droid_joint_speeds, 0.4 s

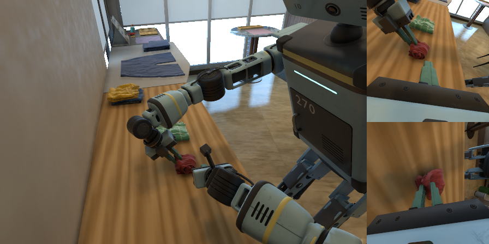R joints 99 3 -94 25 103 -108 -64, 544 -144 848, -58 2 -82, -82 4 58, 15. L joints 88 36 -82 99 -69 39 -53, 477 -7 909, -3 -85 -52, -100 3 0, 0. Torso joints 438. Base. Camera 652 506 1445, -18 -82 -55, -97 24 -4

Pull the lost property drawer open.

[0.19, 0.52, -0.07, 1.13, 0.04, 0.41, 0.61, 0.86, 0.00, 0.00, 0.00, 0.00, 0.00, 0.00, 0.00, 0.97, 0.000, 0.000, 0.000, 0.000]
